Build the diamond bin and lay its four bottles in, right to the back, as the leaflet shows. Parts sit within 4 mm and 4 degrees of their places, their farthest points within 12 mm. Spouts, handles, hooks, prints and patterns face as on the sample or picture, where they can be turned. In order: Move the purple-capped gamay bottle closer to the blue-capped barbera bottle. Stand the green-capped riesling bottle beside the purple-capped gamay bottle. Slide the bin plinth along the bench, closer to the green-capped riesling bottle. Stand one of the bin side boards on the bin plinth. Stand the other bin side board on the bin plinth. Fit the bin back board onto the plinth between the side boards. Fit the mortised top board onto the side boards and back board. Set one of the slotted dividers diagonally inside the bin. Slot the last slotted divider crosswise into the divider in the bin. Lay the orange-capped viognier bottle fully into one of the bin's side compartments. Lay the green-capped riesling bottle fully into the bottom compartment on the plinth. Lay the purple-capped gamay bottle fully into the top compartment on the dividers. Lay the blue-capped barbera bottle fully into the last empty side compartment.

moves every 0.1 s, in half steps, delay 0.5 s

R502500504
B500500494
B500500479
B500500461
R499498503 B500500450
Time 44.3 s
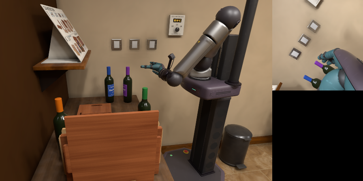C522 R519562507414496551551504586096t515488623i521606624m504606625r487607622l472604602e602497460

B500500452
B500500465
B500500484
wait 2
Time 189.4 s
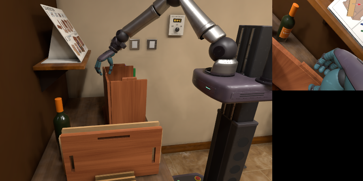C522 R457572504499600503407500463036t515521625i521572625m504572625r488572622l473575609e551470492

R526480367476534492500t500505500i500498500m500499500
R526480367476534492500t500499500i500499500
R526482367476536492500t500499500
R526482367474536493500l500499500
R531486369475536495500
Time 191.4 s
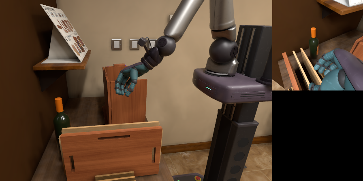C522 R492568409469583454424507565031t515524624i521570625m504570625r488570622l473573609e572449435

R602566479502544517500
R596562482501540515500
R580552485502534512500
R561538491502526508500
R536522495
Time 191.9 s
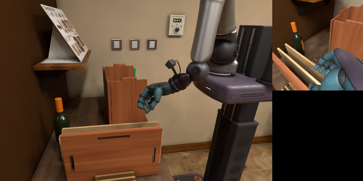C522 R512581404446578469449499586031t515524624i521570625m504570625r488570622l473573609e566458415

hold
hold
R501500502500500500500
hold
hold
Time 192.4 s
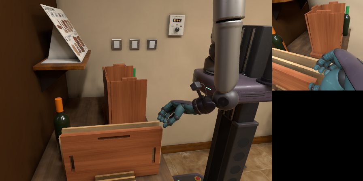C522 R530593400432572487475494597031t515524624i521570625m504570625r488570622l473573609e566474393

R489510501
R476522501
R462536500
R454542499498500501500
R461540498
R470530500
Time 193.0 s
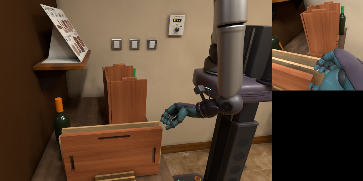C522 R532595400431572489478493597031t515524624i521570625m504570625r488570622l473573609e566476391

R484518499
hold
hold
Rt500505500i500496500m500496500r500495500l500495500
R502498504
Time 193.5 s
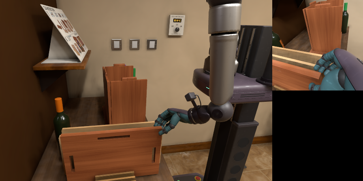C522 R525601399431572489478494597031t515524624i521570625m504570625r488570622l473573609e561482389

Rt500505500i500496500m500496500r500495500l500495500
Rt500504500i500496500m500496500r500495500l500495500
Rt500504500i500496500m500496500r500495500l500495500
Rt500504500i500496500m500496500r500495500l500495500
Rt500504500i500496500m500495500r500495500l500495500
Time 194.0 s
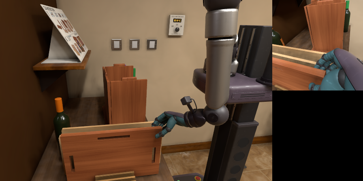C522 R523604399431572489478494597029t515525624i521569625m504569625r488569622l473572609e560484388

Rt500499500i500501500r500495500l500495500
Rt500501500i500499500m499500500r500499500
Rt502519493i500491497m500497498r500497499
Rt504537483i499481493m500493496r500495498
Rt506545475i499475489m501487494r501492497
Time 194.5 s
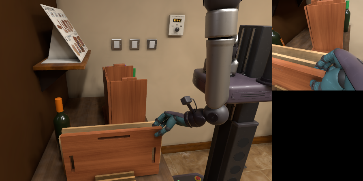C522 R523604399431572489478494597017t515531625i521563625m504563625r488561622l472564609e560484388

R501496502t506542476r501491496
R504478503499500498500l500499500
R504458503500500496500
R506432503499500494500t505542476
R512418505501500493500i501475489r501492497
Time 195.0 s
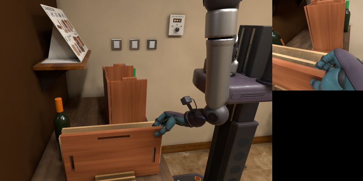C522 R523604399431572489478494597013t516534624i521562625m504561625r487559622l472559609e560484388

R514408506501500493500
R515406503501502493500
R515406503501502493500
R518404504500502491500
R522404507500500487500
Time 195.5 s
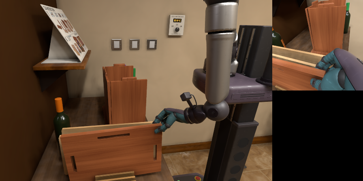C522 R523599399433573489477494597011t515534624i519561625m504560625r487558622l472558609e561479392

R526406507502500481500
R531410509503500476500
R536416508504500473500
R535428507503500476500
R532442506503500480500i503475489r501493497
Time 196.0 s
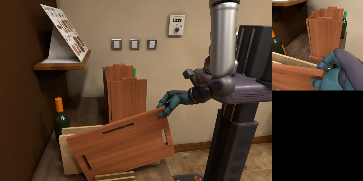C522 R525581400438578490477494597011t514534624i516561625m504560625r488558622l472558609e567462407

R522464504
R513480504499502494500
Ri497477490r500494498
hold
hold
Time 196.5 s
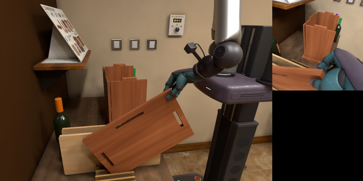C522 R532564401452587492476495597011t515534624i516561625m504560625r488558622l472558609e577449427

R484490499i491479490m500489495r501493497
R461486495
R432480490500498500500i494477489
R412478487i503475489
R398480485
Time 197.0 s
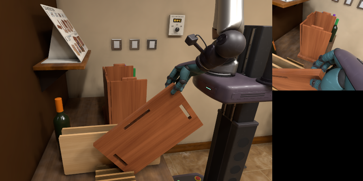C522 R535560401457590493476496597012t516533624i528560625m505559625r488558622l472558609e581447431

R392482484500500500500
R388488484r500495498
R388492484500500500500e452524473
R388496484500500500500e449526470
R388500484e446530469
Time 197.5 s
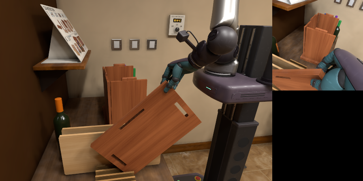C522 R526557400457590493476496597011t515534624i518560625m504559624r488557621l472558609e579447432

R388506484e440536470
R391510485498500501500e438542471
R391516485e435546470
R392520484498500501500e434550469
R394526483
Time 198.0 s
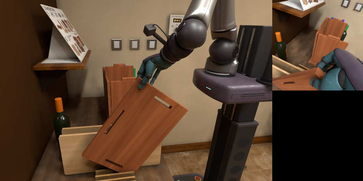C522 R503553396458591493476496597011t516534624i519560625m505559624r487558621l472558609e570451428

R397530484500500500500
R398534485
R398536485
R402540485498502501500
R407540485
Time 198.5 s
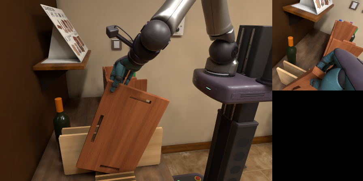C522 R479555392459591493475496597011t516534624i519560625m505559624r487558621l472558609e557459423

R421536487498500501500
R439532491t502534485i501481492m500492497r501497499
R466518495t500512496i501493498m500497499r500499500
R486508498t500499500i500501500m500501500r500501500l500501500
Rt500497500i499503500m500503500r500503500l500504500
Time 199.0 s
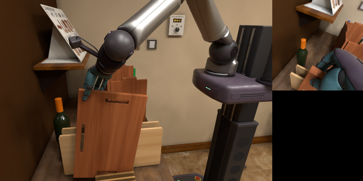C522 R457562388460591494475496597011t516534624i519560625m505559624r487558621l472558609e543472417

Rt500496500i499505500m500505500r500505500l500506500
Rt500490499i500511499m500512500r500511500l500513500
Rt500492500i501509500m500509501
Rt499496500i502505500m500504501l500508500
Ri501499500
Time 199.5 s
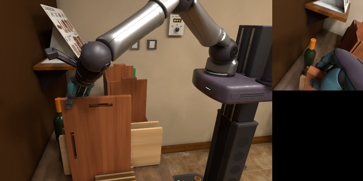C522 R445568386460591494475496597014t516532625i520561625m504560624r487558621l472558609e535483414

Ri501498500
hold
hold
hold
R502498504
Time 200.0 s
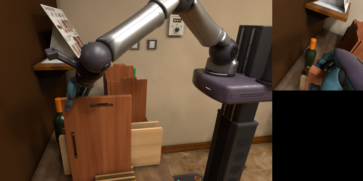C522 R445568386460591493475496597034t516522624i520572625m504571625r487570621l472571609e535483414

R501498506
hold
R501498506
hold
hold
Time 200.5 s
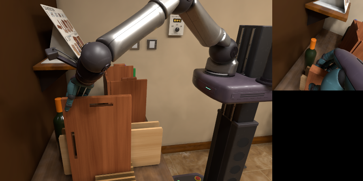C522 R445568386460591493475496597032t515523624i521570625m504570625r487570621l472573609e535483414

hold
hold
R523496506499500503500
R546494510498500505500
R579490513497500508500e547442500
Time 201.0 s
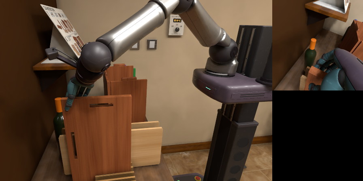C522 R445568386460591493475496597032t515523624i521570625m504570625r487570621l472573609e535483415

R603490516497502513500
R619488517498502514500
R626490521497502515500
R628490521496500518500
R624494522496500522500
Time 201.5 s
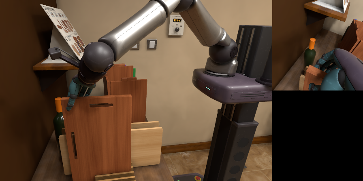C522 R447568387458591493475496597032t515523624i521570625m504570625r487570621l472573609e537481415

R609502520496500531500
R588510518495502539500
R562516515493502544500
R545518513492502545500
R534522514490500546500
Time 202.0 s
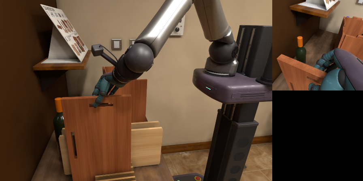C522 R470566390449586491476496597032t515523624i521570625m504570625r487570621l472573609e551466416

R529526512491500548500
R522536509491500548500
R514548506491500548500
R506564503491500548500e486606404
R498576501491500548500e483630401
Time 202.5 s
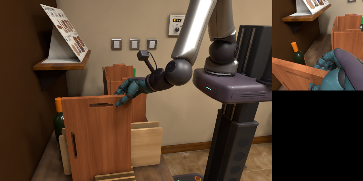C522 R487567393428568489478493597032t515523624i521570625m504570625r487570621l472573609e561463410

R493584499490500546500e484644407
R488586499490500546500
R487582500491502543500
R484572499491500539500
R475552499494500528500
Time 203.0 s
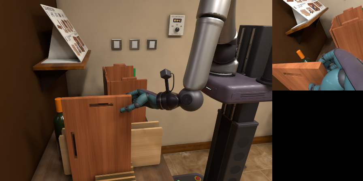C522 R490575394409540485481492598032t515523624i521570625m504570625r487570621l472573609e560476395

R467532497495500516500
R461514495
R462504497499500503500
R474500498
hold
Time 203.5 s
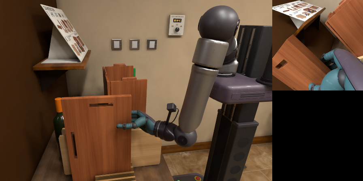C522 R487591393402508484484493598032t515523624i521570625m504570625r487570621l472573609e557506379

R498498501
Rt500505500i500496500m500495500r500496501l500495500
hold
Rt500505500i500496500m500495500r500496500l500495500
Rt500505500i500496500m500495500r500494500l500494500
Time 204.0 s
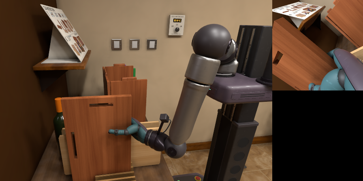C522 R480595392401500484484493598032t515523624i521570625m504570625r487570621l472573609e553515378

Rt500504500i500496500m500495500r500494500l500494500
Rt500504500i500496500m500495500r500495500l500494500
Rt500499500i500495500m500495500r500494500l500494500
Rt500499500i500495500m500499500r500494500l500494500
Rt500503499i500499500m500499499l501497500
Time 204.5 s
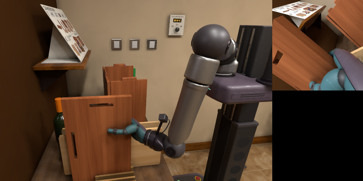C522 R479595392401500484484493598022t515528624i521566625m504564625r487566622l472567609e553515378

Rt502522493i500494497m500496497r500497499
Rt504538483i499486493m500490495r501495498
Rt506546475i499478490m500487494r501492497
R501496502l500497499
R503478501t506543476r501492496
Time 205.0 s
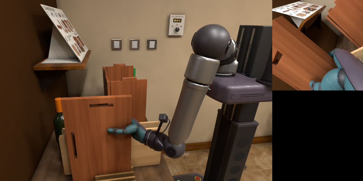C522 R479595392401500484484493598016t515529625i521560626m504559626r487558622l472558610e553515378

R501456502t506544475r501492497l500498499
R502428504l501500500
R502412504i490479490r501493497
R502414504
R501428502i492477489l501498499
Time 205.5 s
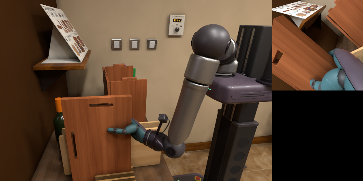C522 R479595392401500484484493598012t516532624i528559625m503558625r487557622l473557609e553515378

R501452502t510544475i498478490
hold
hold
hold
hold
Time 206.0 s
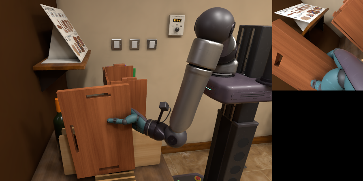C522 R479583392401501484484493598012t512532624i522559625m503558625r487557622l473557609e555503381

R496476502495502503500
R488454504491506505500
R478422505483510506500e509448522
R470400507480514508500e509432534
R465382507475516508500e511420544
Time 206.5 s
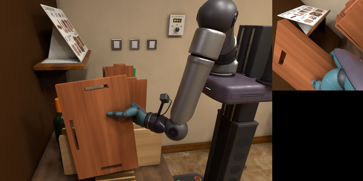C522 R479577392401501484484493598012t512532624i516560625m503558625r487556621l474555608e556498382

R461372507473518509500
R459368508472518510500
R459366508472518510500
R461368511471518508500
R462368518472516508500t511544475r501495498l499500500
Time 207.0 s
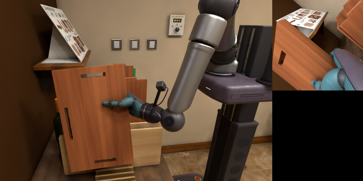C522 R475565392401497490490501599012t512532624i516560625m503558625r487556621l474555608e557490386

R464368526470514507500
R466368534470512507500
R468370543469510505500
R470372551468508503500
R472374559468506503500
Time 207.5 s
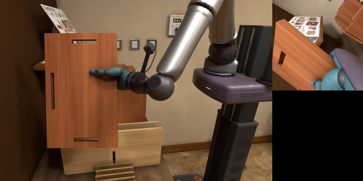C522 R466538394400492504503520598012t512532624i516560625m503558625r487556621l474555608e560473397

R476376567465506502500
R477382573466502504500
R479386581466500504500
R479394590467496506500t512544475m502487494l499499500
R481400598467494506500
